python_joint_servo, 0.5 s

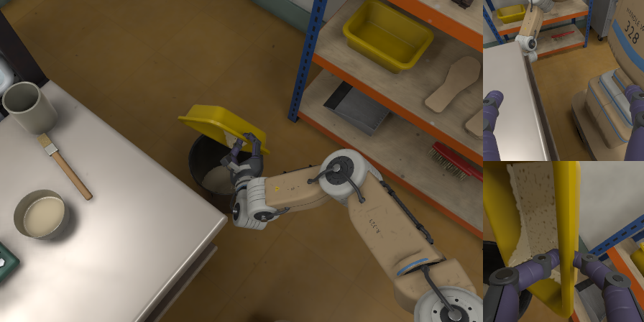R joints 78 36 -112 75 -30 -81 -149, 574 -486 526, 64 -71 -31, -46 -67 59, 0, tips 0 -8 145, 0 7 145. L joints 109 38 -55 91 -84 49 146, 383 103 903, -27 -80 -54, -94 33 -1, 126, tips 0 75 146, 0 -74 147. Torso joints 196. Camera 278 -80 1516, 24 -33 -91, -78 -62 1
right.servo_j([1.358, 0.636, -1.962, 1.304, -0.518, -1.413, -2.602])
right.gripper.move(0.000)
right.move_thumb(0.000, -0.008, 0.145)
right.move_index(0.000, 0.007, 0.145)
left.servo_j([1.894, 0.659, -0.961, 1.581, -1.461, 0.853, 2.555])
left.gripper.move(0.126)
left.move_thumb(0.000, 0.075, 0.146)
left.move_index(0.000, -0.074, 0.147)
torso.move(0.196)

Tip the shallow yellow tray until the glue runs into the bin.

right.servo_j([1.357, 0.636, -1.963, 1.304, -0.517, -1.415, -2.600])
right.move_thumb(0.000, 0.012, 0.133)
right.move_index(0.000, -0.023, 0.127)
